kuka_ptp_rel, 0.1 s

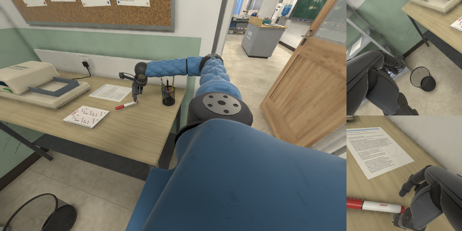R joints 101 92 -98 102 60 -60 86, 515 -588 45, 20 23 -95, 51 -86 -10, 20, tips 17 21 124, 26 72 125, 6 44 75, -13 40 66. L joints 123 9 -84 102 -104 96 -88, 495 -46 238, 0 0 -100, -100 0 0, 96, tips 17 13 122, 29 -106 123, 6 -107 125, -18 -107 121. Torso joints 237. Camera 129 -82 443, 20 -71 -68, -96 -28 0

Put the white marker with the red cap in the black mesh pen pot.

R: PTP_REL {A1 -0.74, A2 -0.24, A3 -0.45, A4 -0.11, A5 -0.65, A6 0.94, A7 0.85}
R: GRIP(20.5)
